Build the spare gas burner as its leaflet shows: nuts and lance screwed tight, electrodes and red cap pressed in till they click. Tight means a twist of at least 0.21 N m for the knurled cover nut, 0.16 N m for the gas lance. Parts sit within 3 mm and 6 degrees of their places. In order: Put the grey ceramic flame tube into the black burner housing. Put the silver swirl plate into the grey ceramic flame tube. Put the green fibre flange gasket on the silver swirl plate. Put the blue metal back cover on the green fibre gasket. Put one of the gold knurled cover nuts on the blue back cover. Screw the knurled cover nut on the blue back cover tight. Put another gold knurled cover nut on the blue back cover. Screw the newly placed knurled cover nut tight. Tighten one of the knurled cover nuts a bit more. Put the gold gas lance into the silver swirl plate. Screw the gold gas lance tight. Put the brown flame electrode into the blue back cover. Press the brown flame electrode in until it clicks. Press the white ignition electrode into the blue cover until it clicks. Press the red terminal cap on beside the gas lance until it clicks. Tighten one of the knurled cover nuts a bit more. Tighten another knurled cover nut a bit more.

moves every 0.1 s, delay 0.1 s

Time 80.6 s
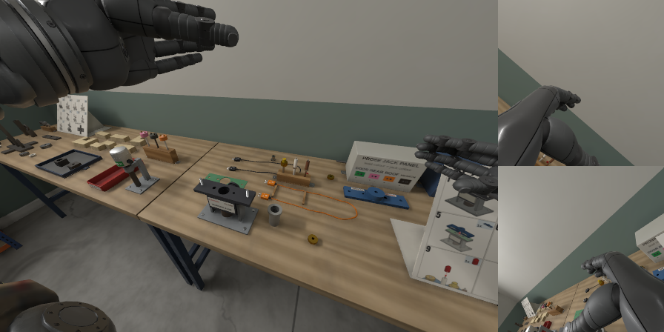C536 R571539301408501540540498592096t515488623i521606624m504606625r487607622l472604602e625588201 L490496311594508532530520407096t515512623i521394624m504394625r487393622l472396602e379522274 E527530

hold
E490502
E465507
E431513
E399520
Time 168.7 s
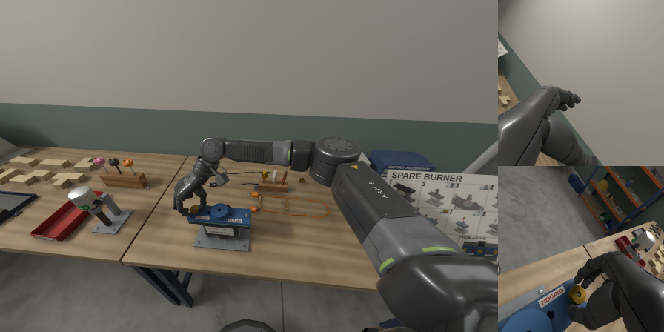C539 R455614333500600500419500442033t515523625i524571626m507571625r490540565l478540559e543563328 L434496296549508587584519450096t515512623i521394624m504394625r487393622l472396602e381516186 E485538

R500500500500445500500e439501487
R500499500500450500500t500506500i500493500m500495500
R501499500501460500500
R502499500501474500500t500506500m500495500
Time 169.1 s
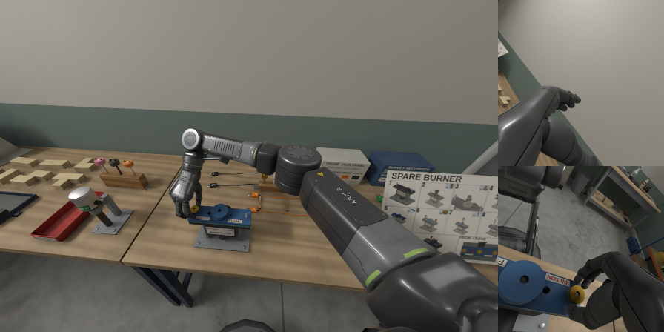C540 R455614333500600499479499402028t515526625i524568626m507569625r490540566l478540559e521563322 L434497296549508587585519450096t515512623i521394624m504394625r487393622l472396602e382516186 E485538

R503498500501487499500t500503499i499498499m500499499l501499500
Rt500510497i499495498m500498498r500500499l501500499
Rt501515495i499493497m500495497r500500497l501500497
Rt501510497i500495498m500498499
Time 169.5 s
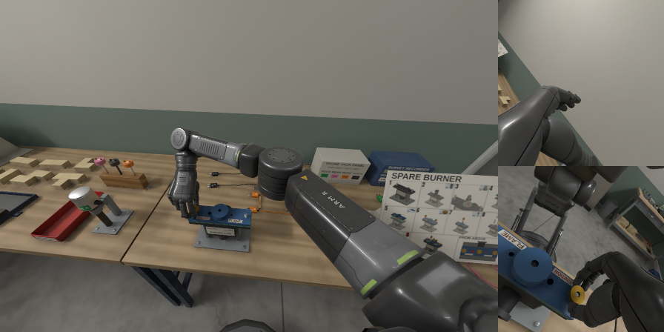C539 R455614333500600499496499400023t515527625i524565625m506565624r490540566l479539559e517562320 L434496296549508587584519450096t515512623i521394624m504394625r487393622l472396602e382515186 E485538

R501499500500507500500i499495499m500498500r500500497
R501499500500518500500t501511498i499494499m499497500r500500497l500500498e521500509
R501499500501533500500t501512497l500500498
R501499500501545500500t501513497i499493498m500496499r500500497l500500498
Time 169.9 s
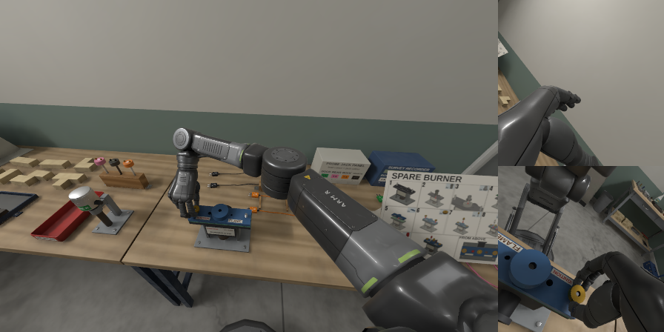C539 R455614333501600499484499401022t515528624i524565625m506565624r490540562l479540556e521563322 L434497296549508587584519450096t515512623i521394624m504394625r487393622l472396602e382516186 E485538

R501499500500552501500i499492498m500496499r500500497l500501498e559500515
R501499500500555501500l500501498
R501499499500553501500
R500499499500547501500t503514496i498492498m500495498r500501498l500501498e536477503
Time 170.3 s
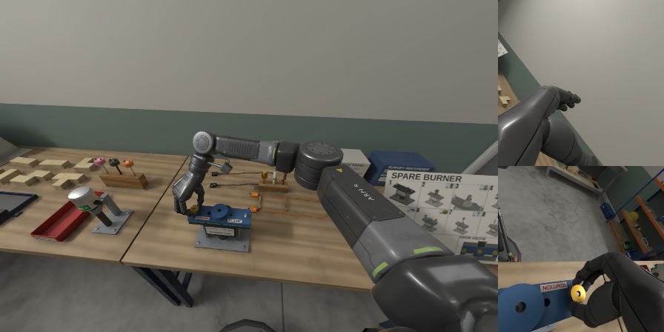C540 R455614333501600500418501443021t514529624i525564625m506564625r490540558l479541553e548561328 L434496296549508587584519450096t515512623i521394624m504394625r487393622l472396602e381516186 E485538

R500499499500541501500t503513497r500501499
R501499500500537501500t502506498i499497499m500498499l500500499e512467499
R501499499500533501500t500501500i500501500m500501500r500499501l500499501
R500499499499522501500t500499500i500502500m500502500
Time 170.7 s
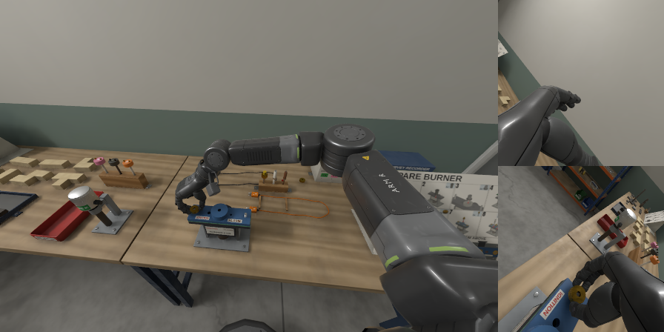C540 R455614333500600500400500491021t514528624i524564625m506564624r490541557l478541552e554551328 L434496296549508587584519450096t515512623i521394624m504394625r487393622l472396602e381516186 E485538

R500499500499510501500t500499500i500502500m500502500
Rt501498500i500503500m500502500
R501499500t501497500i501504500m500504500
Rt501497500m500502500
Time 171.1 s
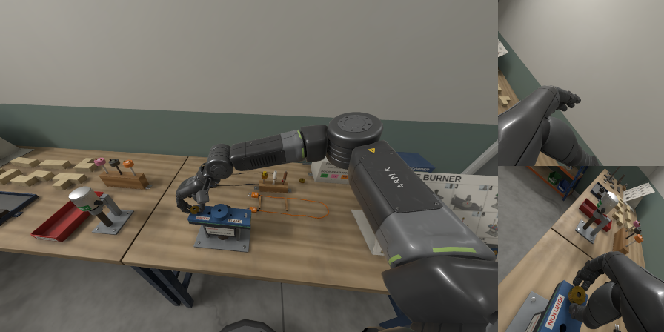C539 R455614333499600500401499511026t513526624i524567625m506567625r491540558l478540553e555546328 L433497296549508587584519450096t515512623i521394624m504394625r487393622l472396602e381516186 E485538

R501499500500493500500
R501499500500481500500t501499500i499501500m500501501r500500502l501499503
R501500501500469499500t501500500r500501505l501499504e496533502
R501500501500460500500l500499503e488543501
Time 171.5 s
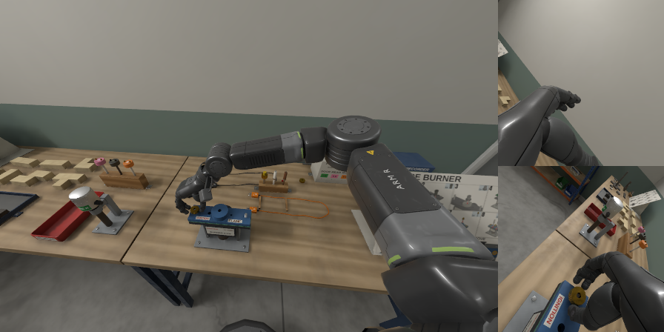C539 R455614333500600500400500493032t514523624i525570625m506569625r491540559l479540554e554553329 L434497296549508587584519450096t515512623i521394624m504394625r487393622l472396602e381516186 E485538

R501500501500454500500r500500503l500500502
R501500501500449500500r500500502l500500502
R500499500500446500500r499500502
R500500499500444500500l500500502
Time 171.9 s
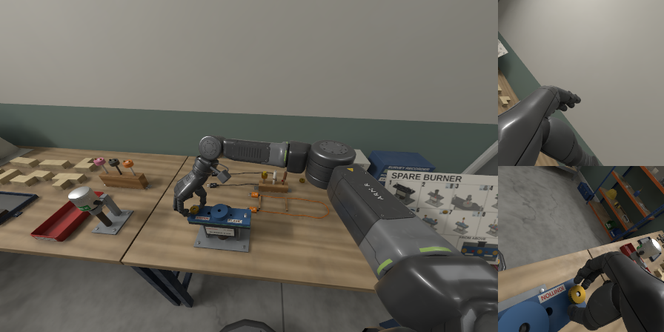C540 R455614333500600500420500440032t515523624i524570625m506570625r491540563l478539557e545563328 L434496296549508587584519450096t515512623i521394624m504394625r487393622l472396602e381516186 E485538

R501499500500447500500t500504500i500496500m500496500r500500502l500500502e439495484
R501499500501456500500t500506500i500495500m500495500
R502498500501468500500i500495500m500495500r500500501
R502499500501484499500t500501500i500499500m500499500
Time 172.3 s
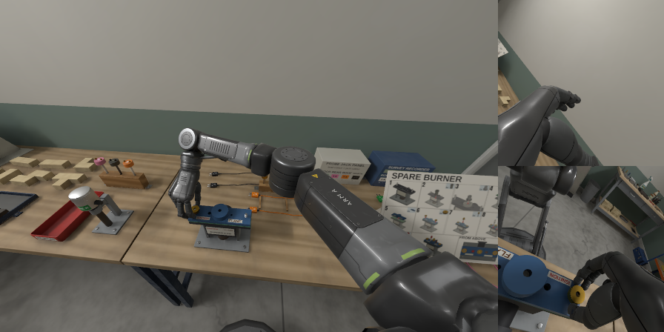C539 R455614333499600499481499402027t515525625i524567625m506567626r490540566l478539559e523563322 L434496296549508587585519450096t515512623i521394624m504394625r487393622l472396602e382516186 E485538

R502499501501495499500t500506498i499498499m500498499r500500499l501500499
Rt501513496i499495498m500496497r500500497l501500497
Rt502519494i499492497m500493496
R501499500501503500500t502517495i499492498m500493497r500500497
